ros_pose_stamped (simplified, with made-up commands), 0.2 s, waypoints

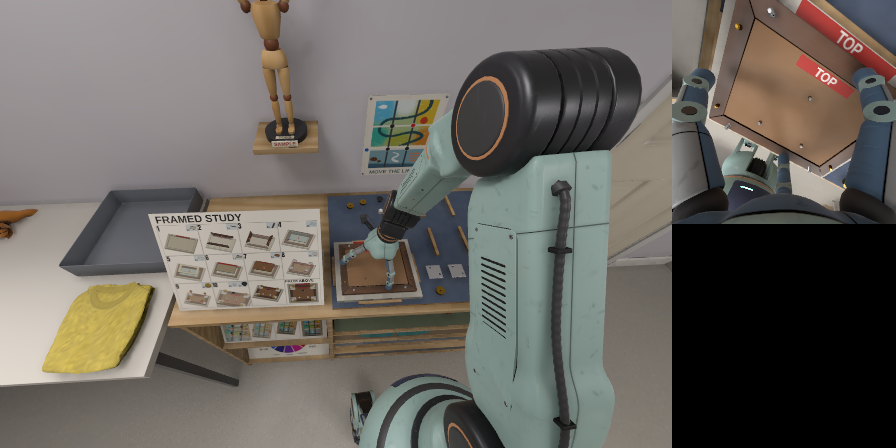R 403 71 59, 0 17 -98, -2 -98 -17, 142, tips 0 -86 144, 75 43 144, -75 43 144. Base. Camera 44 205 737, 60 -4 -80, -7 -100 0
pose: {position: {x: 0.4025, y: 0.0714, z: 0.0591}, orientation: {x: -0.996, y: 0.009, z: 0.001, w: 0.087}}
gripper: {position: 0.1421}
thumb: {thumb_x: 0.0000, thumb_y: -0.0864, thumb_z: 0.1442}
index: {index_x: 0.0745, index_y: 0.0429, index_z: 0.1443}
middle: {middle_x: -0.0747, middle_y: 0.0428, middle_z: 0.1443}
base: {forward: 0.0000, left: 0.0000, turn_left: 0.000}

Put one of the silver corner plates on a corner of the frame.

pose: {position: {x: 0.4014, y: 0.0695, z: 0.0741}, orientation: {x: -0.996, y: 0.009, z: 0.001, w: 0.087}}
thumb: {thumb_x: 0.0000, thumb_y: -0.0784, thumb_z: 0.1462}
index: {index_x: 0.0695, index_y: 0.0409, index_z: 0.1463}
middle: {middle_x: -0.0697, middle_y: 0.0398, middle_z: 0.1463}
base: {forward: -0.0001, left: -0.0004, turn_left: 0.000}
